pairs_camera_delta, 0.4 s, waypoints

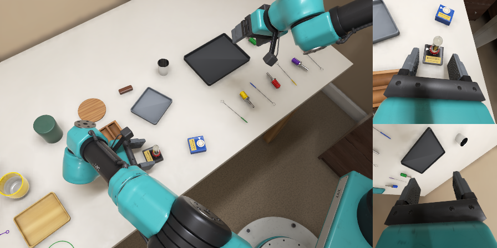R 172 -243 830, -44 14 89, -89 3 -45, 73. L -124 89 871, 74 -6 67, 42 82 -39, 64. Camera 872, 5 -44 -90

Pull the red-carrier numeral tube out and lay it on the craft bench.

R: position x=-35 y=+29 z=-4 rotation rx=-14.4 ry=+2.0 rz=+7.0 grip=-21 | L: position x=+19 y=+1 z=+24
